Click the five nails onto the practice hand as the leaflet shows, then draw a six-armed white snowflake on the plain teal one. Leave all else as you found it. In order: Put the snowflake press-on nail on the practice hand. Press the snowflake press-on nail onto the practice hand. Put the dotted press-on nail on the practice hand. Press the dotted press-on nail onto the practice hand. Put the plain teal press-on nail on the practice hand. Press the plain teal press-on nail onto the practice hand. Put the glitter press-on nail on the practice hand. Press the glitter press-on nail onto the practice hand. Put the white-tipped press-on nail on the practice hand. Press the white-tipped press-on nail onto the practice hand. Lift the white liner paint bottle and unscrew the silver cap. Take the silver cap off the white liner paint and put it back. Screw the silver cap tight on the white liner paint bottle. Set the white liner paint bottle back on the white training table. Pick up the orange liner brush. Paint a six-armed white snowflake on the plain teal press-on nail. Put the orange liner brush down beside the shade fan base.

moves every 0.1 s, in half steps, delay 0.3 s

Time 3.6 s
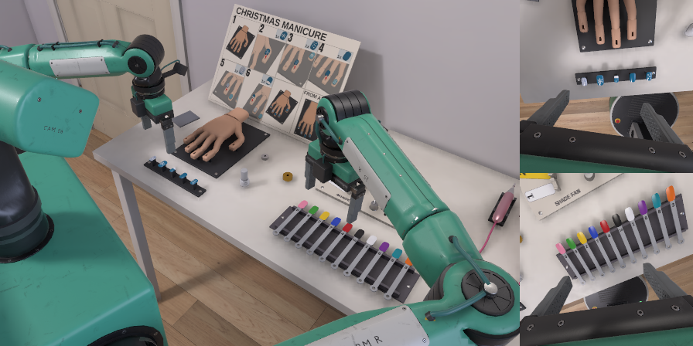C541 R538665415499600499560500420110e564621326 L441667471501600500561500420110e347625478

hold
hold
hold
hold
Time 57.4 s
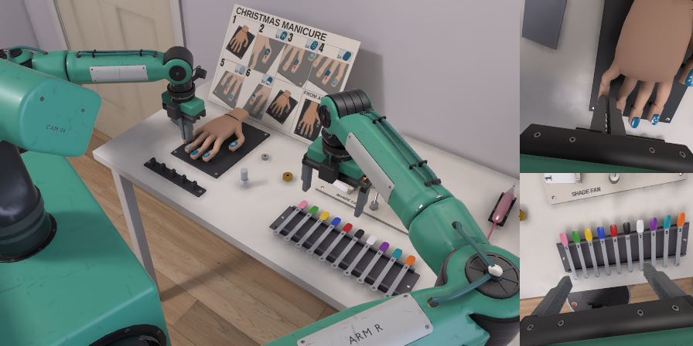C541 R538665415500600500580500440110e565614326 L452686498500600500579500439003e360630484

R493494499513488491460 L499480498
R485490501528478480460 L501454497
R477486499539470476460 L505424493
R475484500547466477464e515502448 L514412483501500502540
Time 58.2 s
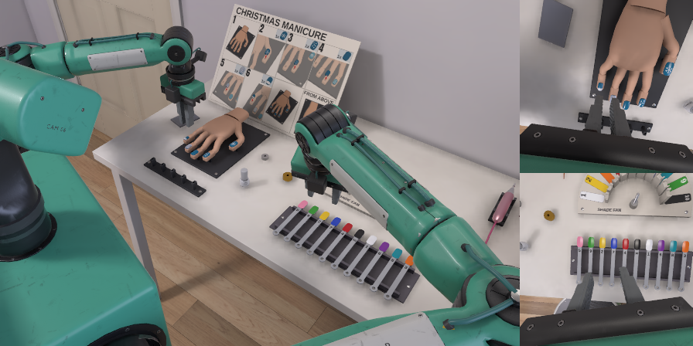C541 R533662416513594531592500460040e568614318 L454671496500600500580500439023e361628485

R464478501553464493500 L592492418
R462476501554462495500 L588498420e603498510
R461476499555462500500 L579506427e595496507
R461474496554464502500 L568512437
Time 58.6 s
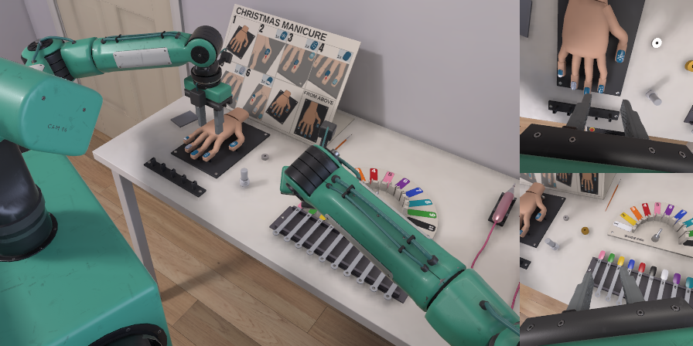C541 R527658417509574567599500487040e571620304 L473667480500600500580500439045e379627490

R468478495547470506500e495558441 L553516451
R475482496537476505500 L540514464
R485490497521486505500 L521510480
hold
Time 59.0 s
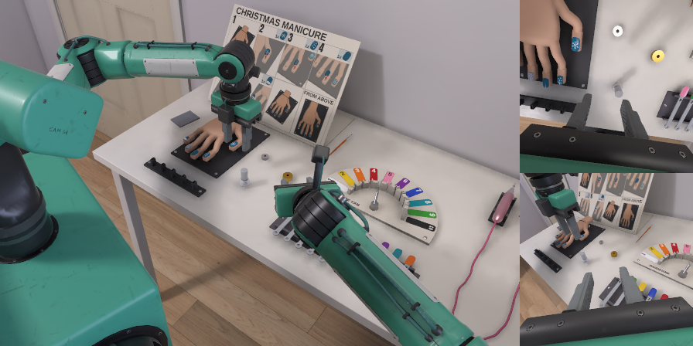C541 R519654417488543589599500513040e572634290 L489668466500600500580500439045e398626491

hold
hold
hold
hold
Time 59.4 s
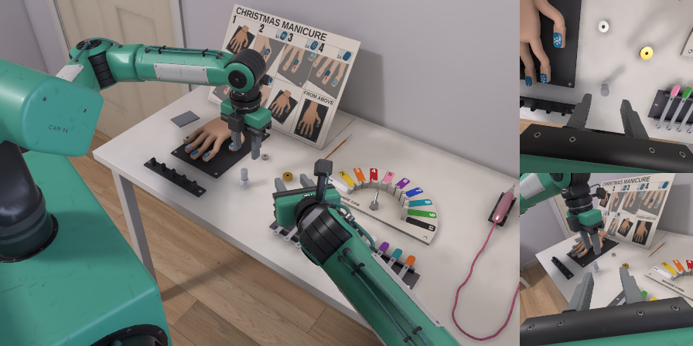C541 R516652417479531593598500522040e571640284 L493670462500600500580500439045e405627491

R500500500
hold
R498500501
hold
hold
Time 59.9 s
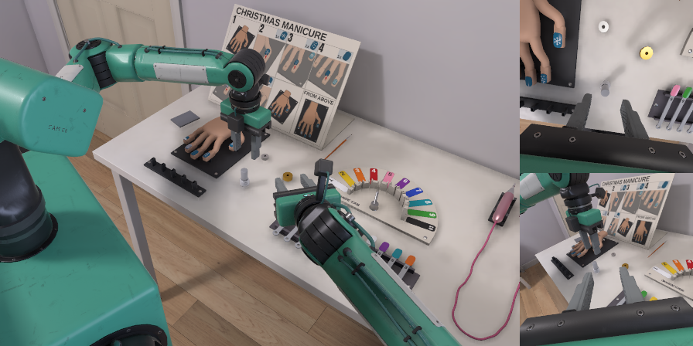C541 R517652417480531593598500521040e571640284 L493670462500600500580500439045e405627491

hold
L498504496500522500494
L498510496500544500500
L497516495500564500500
L495518496500576500494
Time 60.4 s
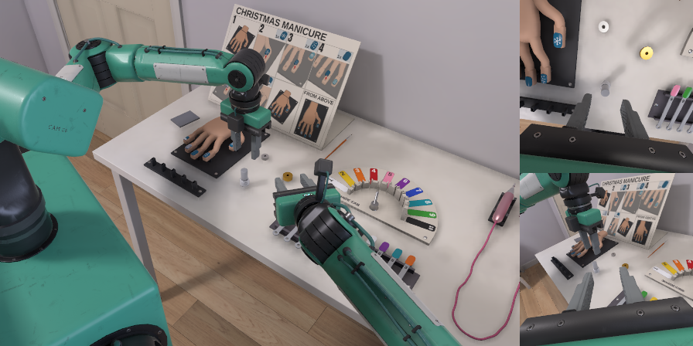C541 R517652418480531593598500521040e571640285 L493670462500600500580500439045e405627491

L495520496500582500500
L495520496500584500500e500506500
L496520493500584500500e500504500
L494520494500580500500e502508499
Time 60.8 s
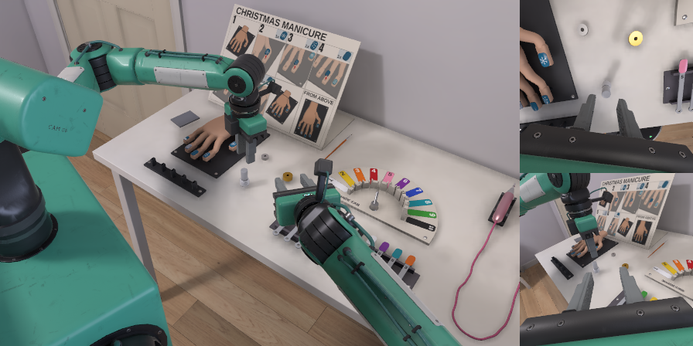C541 R517652418480531593598500521040e571640285 L493674462500600500547500412033e405629491

L497518495499566498500e502508499
L498518496499548498500
L496520497500526500500
L497526499
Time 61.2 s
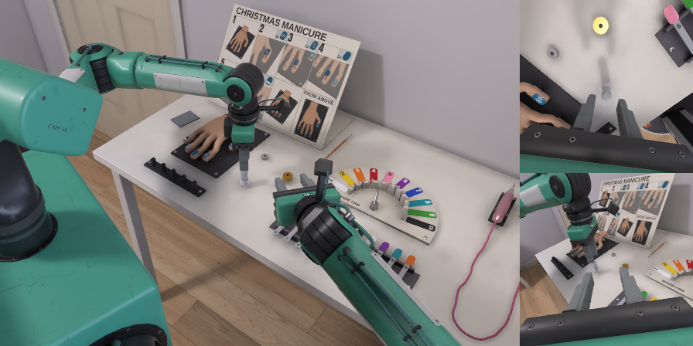C541 R517652418480531593598500522040e571640285 L492678461500600500489500401033e404631491

L499528498
L499524498502500499494
L499514498
L499504498500500500494
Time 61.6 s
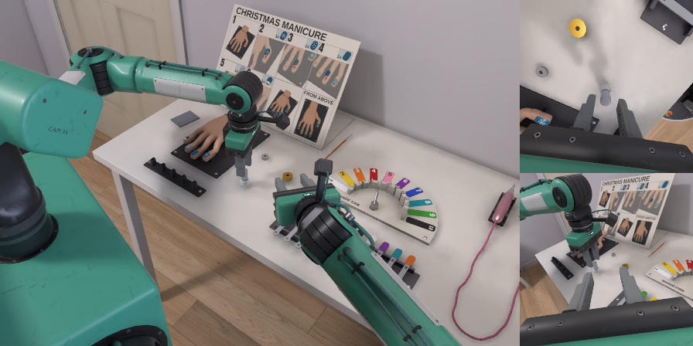C541 R517652418480531593598500521040e571640285 L491683461500600500467500406033e403633491

hold
L499498498500500500494
hold
L499498498500500500494
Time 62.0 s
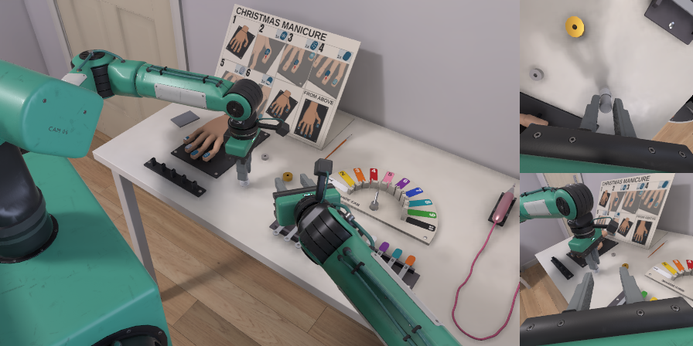C541 R517652418480531593598500521040e571640285 L492687461500600500467500406021e403634490

hold
hold
hold
L499474498
